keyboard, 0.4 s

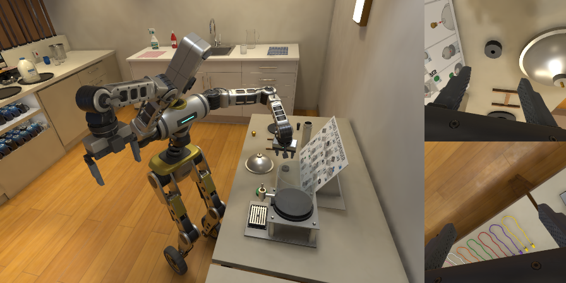R -293 425 539, 0 100 0, 63 0 77, 110. L 312 794 1036, 16 92 36, -91 -1 41, 64. Base. Camera 941, -4 55 83, 100 8 0

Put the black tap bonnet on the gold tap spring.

L> d16 f54 w15 i2 q8 l1
